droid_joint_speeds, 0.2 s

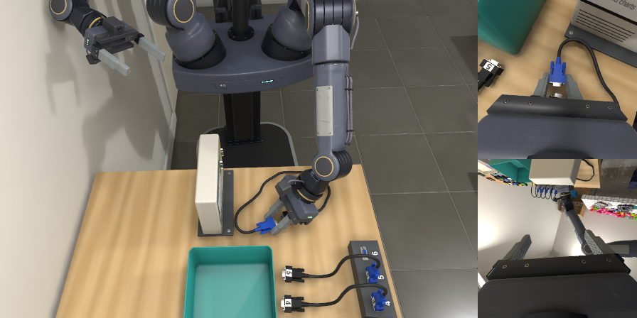R joints 48 -6 2 128 64 74 27, 363 -253 1130, 63 73 -27, -77 54 -34, 110. L joints -16 73 -24 65 55 46 73, 631 9 816, 14 -57 -81, -97 -25 0, 33. Torso joints 535. Camera 1044 -85 1632, -61 3 -79, 10 99 -4

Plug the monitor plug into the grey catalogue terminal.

[-0.25, 0.29, 0.26, -0.15, -0.11, -0.22, -0.33, 0.36, -0.08, -0.09, -0.12, 0.05, 0.06, 0.10, 0.02, 1.00, -0.003]
